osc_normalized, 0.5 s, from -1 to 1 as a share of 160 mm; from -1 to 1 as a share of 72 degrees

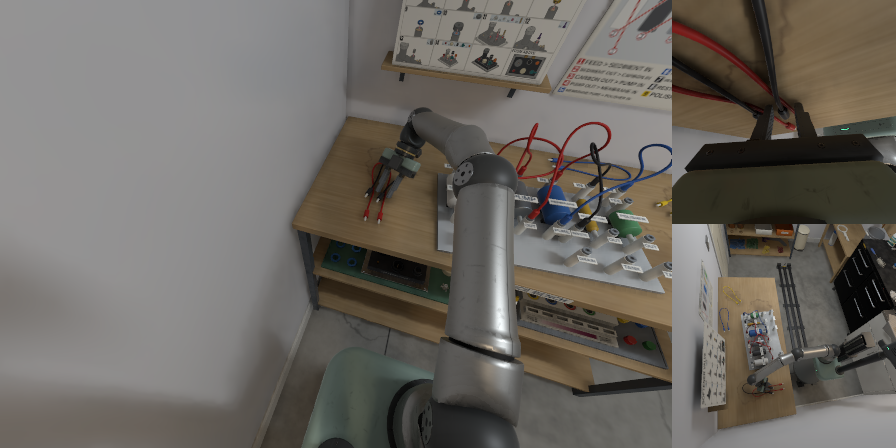R 596 211 817, -57 23 -79, -38 -93 0, 30. Base. Camera 2 173 1422, 56 19 -80, 32 -95 0

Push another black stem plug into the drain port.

[-0.066, 0.032, 0.002, 0.000, 0.000, 0.000, 0.46, 0.000, 0.000, 0.000]
